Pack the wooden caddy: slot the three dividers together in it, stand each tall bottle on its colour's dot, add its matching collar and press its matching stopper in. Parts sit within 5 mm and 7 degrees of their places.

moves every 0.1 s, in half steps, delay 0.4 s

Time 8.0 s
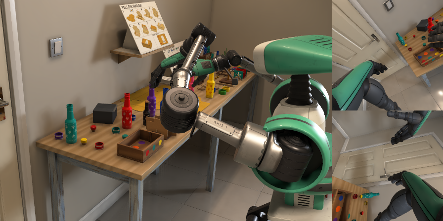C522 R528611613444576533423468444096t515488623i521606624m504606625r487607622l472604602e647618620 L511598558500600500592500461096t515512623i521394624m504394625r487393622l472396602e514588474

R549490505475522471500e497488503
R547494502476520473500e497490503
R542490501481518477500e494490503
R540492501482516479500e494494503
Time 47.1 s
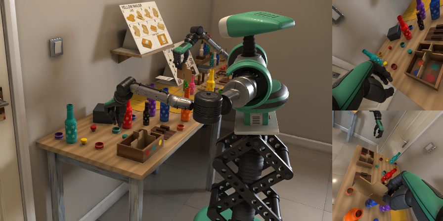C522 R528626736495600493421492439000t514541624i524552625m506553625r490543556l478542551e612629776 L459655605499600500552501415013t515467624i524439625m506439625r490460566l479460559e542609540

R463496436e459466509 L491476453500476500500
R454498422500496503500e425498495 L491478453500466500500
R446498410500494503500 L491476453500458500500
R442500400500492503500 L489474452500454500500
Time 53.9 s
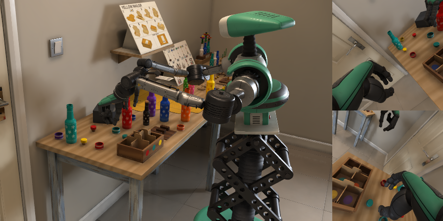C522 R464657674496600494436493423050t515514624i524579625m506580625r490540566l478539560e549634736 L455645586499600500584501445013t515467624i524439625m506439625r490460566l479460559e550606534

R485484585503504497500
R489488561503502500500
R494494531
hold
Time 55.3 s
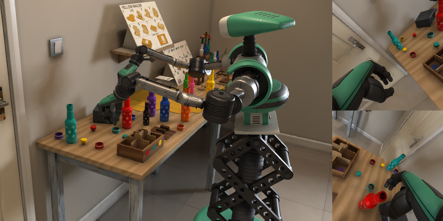C522 R458654706499600498430498429042t515518624i523575625m506575625r490540566l478539560e552630744 L455645586499600500584501445013t515467624i524439625m506439625r490460566l479460559e550606534

Rt500504500i500496500m500495500
R500500500t500504500i500496500m500495500
Rt500504500i500496500m500495500
Rt500501500i500501500m500499500
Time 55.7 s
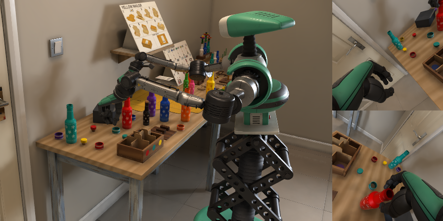C522 R458662706499600498430498429032t515522624i523570625m506570625r490540566l478539560e552633744 L455645586499600500584501445013t515467624i524439625m506439625r490460566l479460559e550606534

Rt501509498i500497499m500496498r500500499l501500499
Rt502518495i499493498m500493497r500500497l501500497
Rt502523492i499490497m500490495
Rt502522493r500500497
R501484499i499489497m499488495r500500497l501501497e497488506
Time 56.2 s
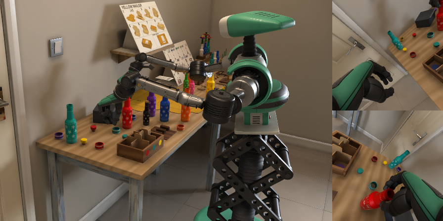C522 R458662706499600498430498429026t515525625i524567625m506566626r490540566l478539559e552633744 L455645586499600500584501445013t515467624i524439625m506439625r490460566l479460559e550606534

R501460496m499488496
R507434479i498489497r500500497
R515418449500500500500t501522493m500489496r500501497l500500498
R522420423
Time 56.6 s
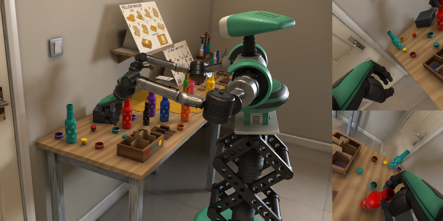C522 R458661706499600498430498429023t516527624i524566625m507565625r490540562l479539556e552632744 L455646586499600500584501445013t515467624i524439625m506439625r490460566l479460559e550606534

R527430404r500501497l500500498
R530444396
R531454392
R533462390t502522493r500501499l500501499
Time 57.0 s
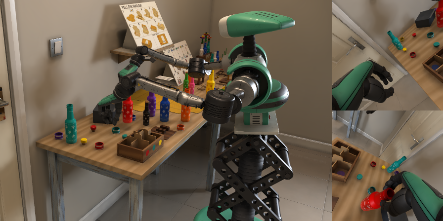C522 R461647697499600498430498429023t515527624i524566625m506565625r490540559l479540553e550627743 L455645586499600500584501445013t515467624i524439625m506439625r490460566l479460559e550606534

R533466387e477484459
R533470387e475482454
R533474387r499501499l500501499e477482447
R534478386e477484442
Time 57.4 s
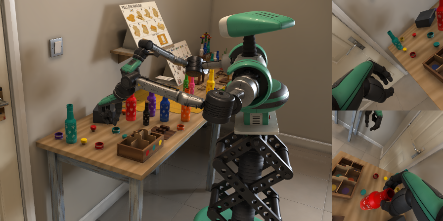C522 R467638675500600498430498429023t515527624i524566625m507565625r490541557l479540552e545625736 L455645586499600500584501445013t515467624i524439625m506439625r490460566l479460559e550606535

R534478386
R534486386
R531488386
R530498399e489474446
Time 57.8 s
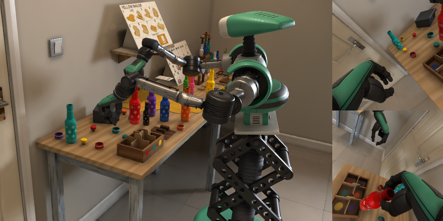C522 R473632652500600498430498428023t515527624i524566625m507565625r490542556l478541551e541621726 L455645586499600500584501445013t515467624i524439625m506439625r490460566l479460559e550606534

R524506421499500501500e493468467
R515510452e496476484
R506506480e499490493
hold
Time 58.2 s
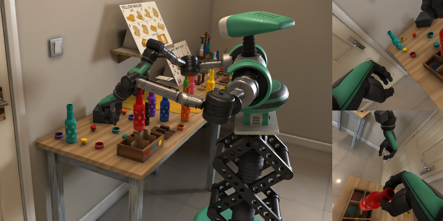C522 R479631630501600498430499428023t515527624i524566625m507565625r490542556l478542551e537618712 L455645586499600500584501445013t515467624i524439625m506439625r490460566l479460559e550607534

hold
hold
R500512500e501498510
R500528500499500501500e501498518
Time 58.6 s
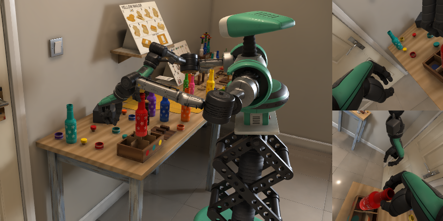C522 R481632623500600497430498428023t515527624i524566625m507565625r490542556l478542551e537614710 L455645586499600500584501445013t515467624i524439625m506439625r490460566l479460559e550606534

R500546503e503508520
R500556503
R501564501
R501568499
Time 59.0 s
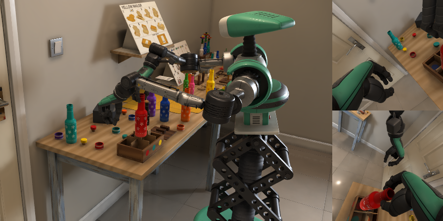C522 R481635623500600497430498428023t515527624i524566625m507565625r490542556l478542551e537614712 L455646586499600500584501445013t515467624i524439625m506439625r490460566l479460559e550606535

R501570499
R500566500
R501554501
R501538501
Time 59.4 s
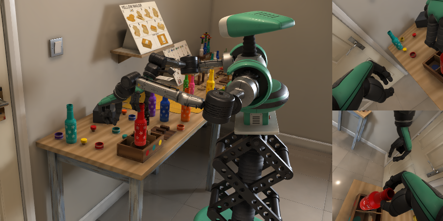C522 R481648623500600497430498428023t515527624i524566625m507565625r490542556l478542551e538620714 L455645586499600500584501445013t515467624i524439625m506439625r490460566l479460559e550606535

R503520500
R500506500
hold
hold
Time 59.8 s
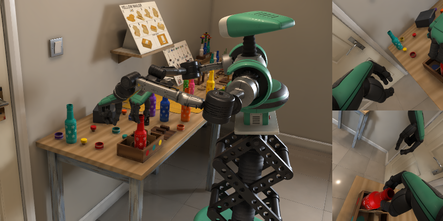C522 R481659623500600497430497428023t515527624i524566625m507565625r490542556l478542551e539626715 L455645586499600500584501445013t515467624i524439625m506439625r490460566l479460559e550606534

Rt502517496i499492498m499491497r500501500
R501500501t501506499i500497499m500497499r500501500
Rt500499500i500501500m500501500r500499500
Rt500499500i500502500r500499500
Rt500499500i500502500m500502500
R500496500t500498500i500502500m500502500
R500476500t500495500i500505500m500507500r500500501l500499501
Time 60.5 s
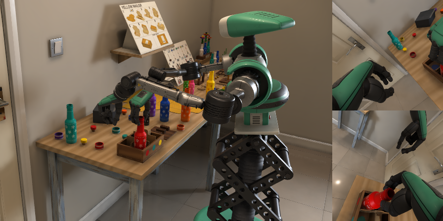C522 R481659623500600496430497429024t515526624i524566625m506565625r490543556l478542551e539626715 L455645586499600500584501445013t515467624i524439625m506439625r490460566l479460559e550606535

R501454501t500489500i500511501m500513500r500498503l500499503
R503442511t500491500i500509500m500511500r500499506l501498506e493470510
R507444527m500506500r500499504e497472525
R515456561500502500500i500502500r500500503l501500502
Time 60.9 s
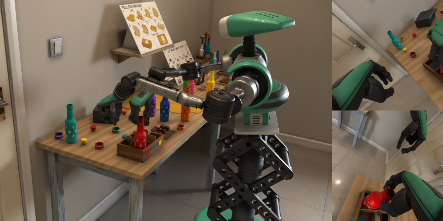C522 R481658623500600497430498429031t515523624i524570625m506569625r490542556l478541551e539625715 L455646586499600500584501445013t515467624i524439625m506439625r490460566l479460559e550606534

R523468592500504500500r500501504l500500502
R529482619501506499500
R532488631501508499500r500500502
R534496635500512497500r500500502l500500502
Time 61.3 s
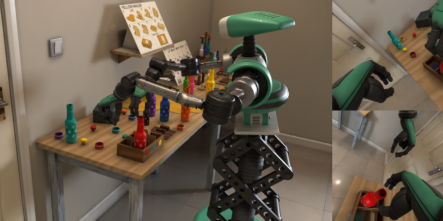C522 R483647629499600497430497429049t515515624i524579625m506580626r490540561l479539556e539621720 L455645586499600500584501445013t515467624i524439625m506439625r490460566l479460559e550606534

R534500635500514497500r500499501e565504607
R534502635501516499500
R534502635501518499500l501500501
R536508635500520497500
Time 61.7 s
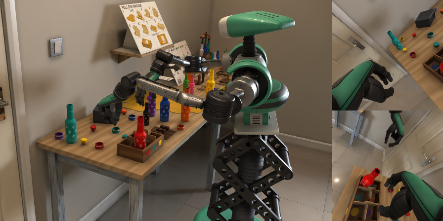C522 R489645654499600497426497433050t515514624i524579626m506580626r490541565l478539558e547623741 L455645586499600500584501445013t515467624i524439625m506439625r490460566l479460559e550606535

R534508635500520497500
R534510635501518499500
R532510636501516499500
R534510635501514499500e614470557
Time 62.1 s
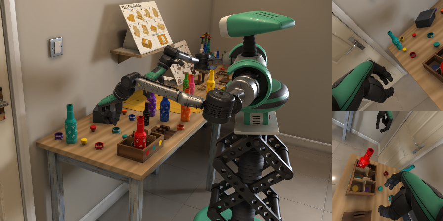C522 R496645680499600497418497443050t515514624i524579626m506580626r490540566l479539559e564623761 L455645586499600500584501445013t515467624i524439625m506439625r490460566l479460559e550606534

R535510633501510499500
R532512628501508499500
R531512618
R524510594
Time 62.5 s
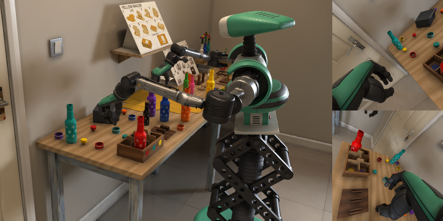C522 R502647708498600498412498453050t515514624i524579626m506580626r490540566l479539560e586620774 L455645586499600500584501445013t515467624i524439625m506439625r490460566l479460559e550606534

R517506567500502500500
R507502535
hold
R500500500
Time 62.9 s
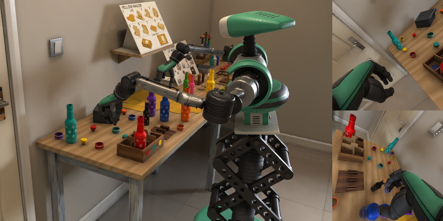C522 R508649731498600499410498456050t515514624i524579626m506580626r490540566l479539560e605613779 L455645586499600500584501445013t515467624i524439625m506439625r490460566l479460559e550606534

hold
hold
R499516499t500505500i500495500m500495500
R499532499501500499500
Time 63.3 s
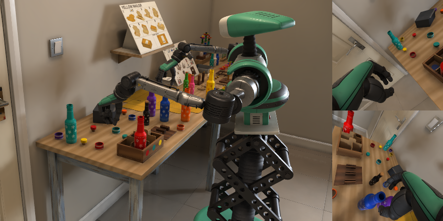C522 R509650736498600499410498456050t515514624i524579626m506580626r490540566l479539560e608611779 L455645586499600500584501445013t515467624i524439625m506439625r490460566l479460559e550606534

R499546499t500505500i500494500m500495500
R499546499t500504500i500494500m500495500
R499538499t500504500i500494500m500495500
R500526500t500504500i500494500m500495500
R500512500t500504500i500494500m500495500
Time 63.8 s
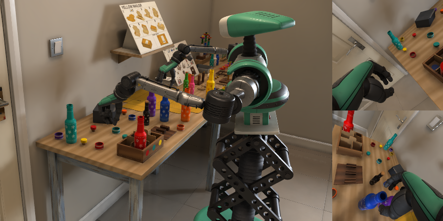C522 R509654735499600500410499457042t515518624i524575626m506575625r490540566l479539560e608613779 L455645586499600500584501445013t515467624i524439625m506439625r490460566l479460559e550606534

R500504500t500504500i500494500m500495500
Rt500504500i500494500m500494500
Rt501500500i499499500m500494500
R501500501m500497500
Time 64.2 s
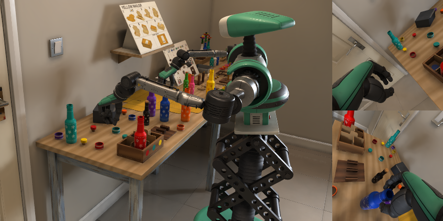C522 R509661735499600500410499457031t515522624i524568626m506569626r490540566l479539560e608614779 L455645586499600500584501445013t515467624i524439625m506439625r490460566l479460559e550606534

Rt501510498i499494498m500497498l500500499
Rt501519495i499490497m500494497r500500497l500500497
Rt501519495i499490497
Rr500500497
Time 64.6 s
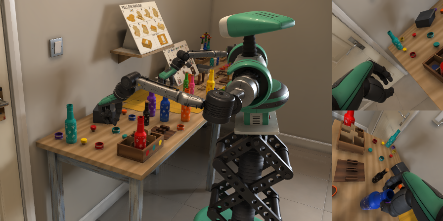C522 R509661735499600500410499457026t515523625i524565626m506564626r490540566l479539560e608614779 L455645586499600500584501445013t515467624i524439625m506439625r490460566l479460559e550606534

R500488497i498490497m499493497r500500497l501501498
R497468494l501501498
R490450476t501518496i498489497m499492497r500500497l501501498
R479444450500498500500t501519495r500501497l500500498
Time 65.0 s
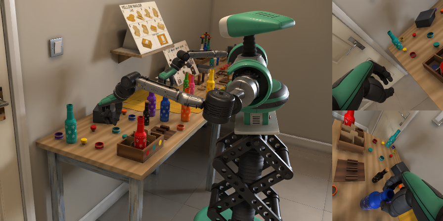C522 R509661735499600500410499457024t515525624i524564626m507564625r490540563l479539557e608614779 L455645586499600500584501445013t515467624i524439625m506439625r490460566l479460559e550606534

R471448425t502521494i498488496m500491496l500500498e429520491
R464454409500496500500t502523493i498487496m500490496r500501497l500500498e414522483
R462460403500496500500l500501498
R460464399500494500500r500501498
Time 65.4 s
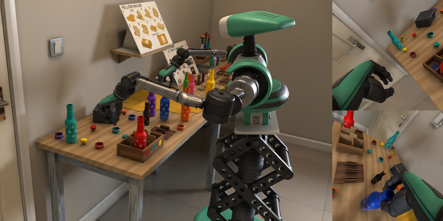C522 R508656734499600500410499457023t515525624i524564626m506564625r490540561l479540555e606614779 L455645586499600500584501445013t515467624i524439625m506439625r490460566l479460559e550606535

R462468400500492500500l500501499
R462470398500492500500
R460472399499490501500r499502499
R462474398499488501500e413494442
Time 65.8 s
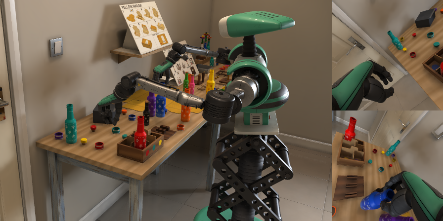C522 R500646714499600499411499454023t514526624i524564626m506564625r490541557l478541552e585619774 L455645586499600500584501445013t515467624i524439625m506439625r490460566l479460559e550606534

R460474399500488500500
R462474398501488501500
R462476398501488501500
R462478398499490501500
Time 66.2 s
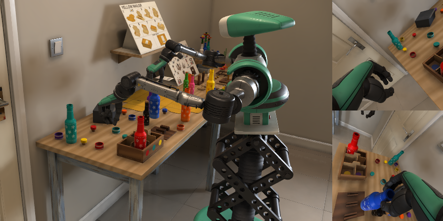C522 R492641694500600498414499448023t514526624i524564626m506564625r490543556l478542551e566621763 L455645586499600500584501445013t515467624i524439625m506439625r490460566l479460559e550606535

R462478398499490501500
R462478398499490501500
R460478399499492501500e453472414
R460480399499494501500e460468410
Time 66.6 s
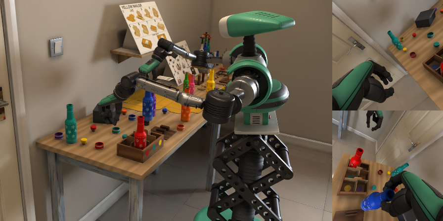C522 R484636673501600499419500441023t514526624i524564626m506564625r490543556l478542551e550618748 L455645586499600500584501445013t515467624i524439625m506439625r490460566l479460559e550606535

R460480399
R462480400500498503500
R467482412500498503500e483468411
R474486430e491462433
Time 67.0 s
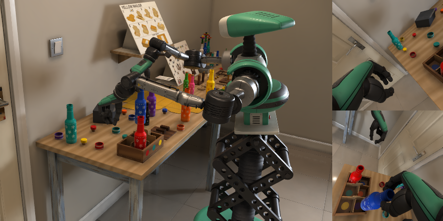C522 R476632653501600498423500436023t514526624i524564626m506564625r490543556l478542551e540613730 L455646586499600500584501445013t515467624i524439625m506439625r490460566l479460559e550606534

R481490457e496466459
R489494483
hold
hold
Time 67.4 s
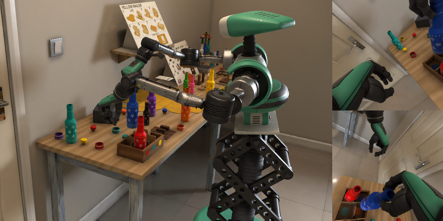C522 R469629633501600499424500434023t514526624i524564626m506564625r490543556l478542551e536606712 L455646586499600500584501445013t515467624i524439625m506439625r490460566l479460559e550606535

hold
R501514501496500499500e500504508
R500534503496500496500e500504511
R500550503496500496500e500506514
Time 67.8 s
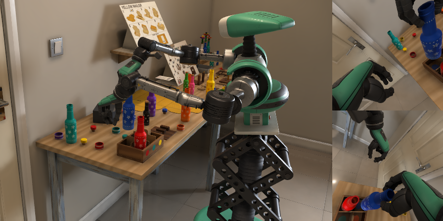C522 R467628629501600498424499435023t514526624i524564626m506564625r490543556l478542551e536604709 L455645586499600500584501445013t515467624i524439625m506439625r490460566l479460559e550606534

R500556503e500508514
R500566503e500516514
R500574500
R500580500
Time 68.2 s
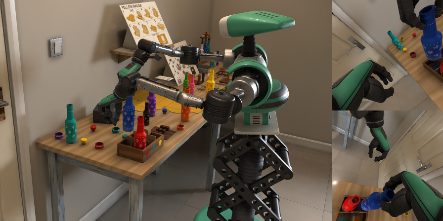C522 R467633629502600496424499435023t514526624i524564626m506564625r490543556l478542551e536605711 L455645586499600500584501445013t515467624i524439625m506439625r490460566l479460559e550606534

R500578500 L500498500
R501566501
R503550500
R503526500
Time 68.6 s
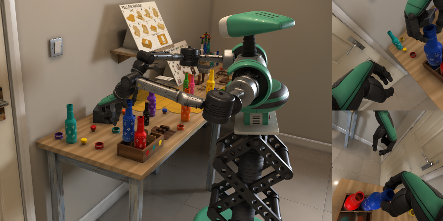C522 R467647630503600495424499435023t514526624i524564626m506564625r490543556l478542551e537610713 L455646586499600500584501445013t515467624i524439625m506439625r490460566l479460559e550606535

R501508499
hold
hold
hold
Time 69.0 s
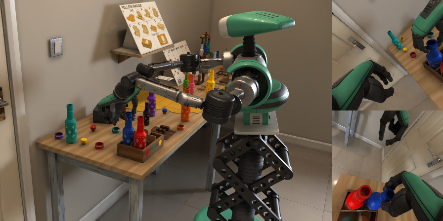C522 R467659630503600495424499435023t514526624i524564626m506564625r490543556l478542551e537615713 L455645586499600500584501445013t515467624i524439625m506439625r490460566l479460559e550606535

Rt502512497i499493498m500495498
Rt499500500i500499500m500499500
R500500500t500499500i500501500m500501500
Rt500499500i500502500m500502500
Rt500499500i500503500m500503500
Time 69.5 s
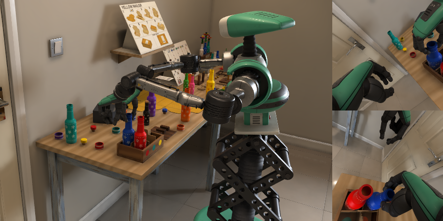C522 R467660630502600495424499435024t514525624i524564626m506564625r490543556l478542551e537615713 L455645586499600500584501445013t515467624i524439625m506439625r490460566l479460559e550606535

R501496501t500498500i500503500m500503500
R501476501t501492500i500510500m500509500r500498504l501498502
R501452501t501490500i500513500m500512500r500499503l500499503
R507442510t501493500r500498507l501498506e498468513
R517446526i500505499m500506500r500500504
R533458554r500500504l500500503
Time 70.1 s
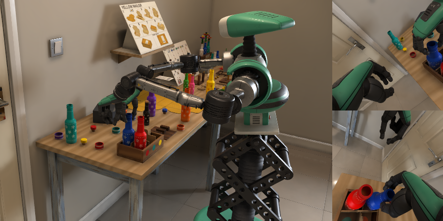C522 R467659630503600495424499435030t514522624i524567626m506567625r490543556l478542551e537615713 L455645586499600500584501445013t515467624i524439625m506439625r490460566l479460559e550606535

R553472580501502499500r500500502l500500502
R566482603t500501500r500500502l500500502
R575488614501502499500e551500627
R578494617r500500501e563500625
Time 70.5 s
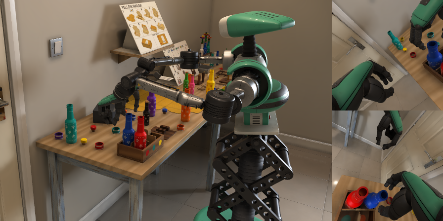C522 R469649633502600495424499435050t515514624i524579625m506579625r490541562l479539557e538610720 L455645586499600500584501445013t515467624i524439625m506439625r490460566l479460559e550606535

R578498617501502499500r500499501e573502616
R578500617501504499500e585504607
R578502617501504499500r500499501e596502602
R579504616501504499500
